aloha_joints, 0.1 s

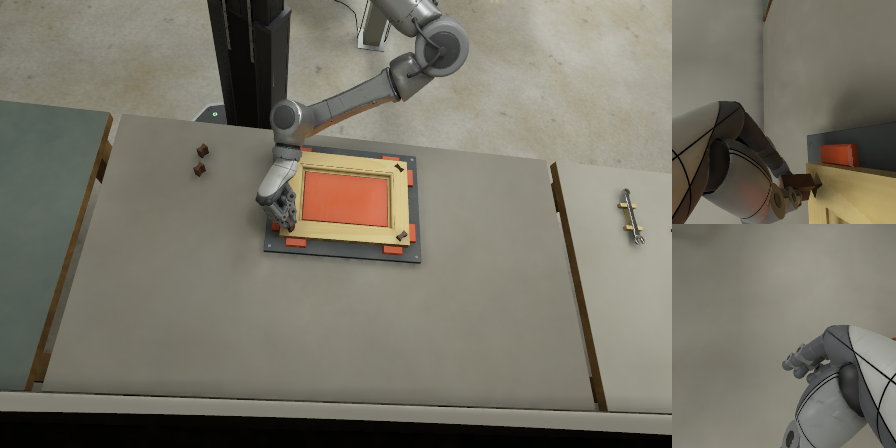R joints 38 23 -35 131 -11 -59 140, 608 -10 558, 44 88 17, 89 -45 2, 104, tips 9 -10 133, 25 112 135, 7 113 135, -11 113 131. L joints -5 74 -52 119 -27 -61 58, 433 490 66, 23 65 -72, -95 30 -3, 0, tips 17 -40 134, 18 -58 135, 7 -49 68, -11 -47 60. Torso joints 885. Base. Camera 772 671 955, -40 -9 -91, -49 86 14
[-0.088, 1.284, -0.906, 2.078, -0.477, -1.072, 1.008, 0.00, 0.017, -0.040, 0.134, 0.018, -0.058, 0.135, 0.007, -0.049, 0.068, -0.011, -0.047, 0.060, 0.657, 0.396, -0.607, 2.287, -0.201, -1.028, 2.442, 1.00, 0.009, -0.010, 0.133, 0.025, 0.112, 0.135, 0.007, 0.113, 0.135, -0.011, 0.113, 0.131, 0.885, 0.000, 0.000, 0.000]

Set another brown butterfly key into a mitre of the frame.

[-0.099, 1.275, -0.898, 2.069, -0.497, -1.066, 1.032, 0.00, 0.020, -0.064, 0.124, 0.022, -0.034, 0.123, 0.007, -0.049, 0.068, -0.011, -0.047, 0.060, 0.657, 0.396, -0.608, 2.287, -0.201, -1.028, 2.442, 1.00, 0.009, -0.010, 0.133, 0.025, 0.112, 0.135, 0.007, 0.113, 0.135, -0.011, 0.113, 0.131, 0.885, 0.000, 0.000, 0.000]
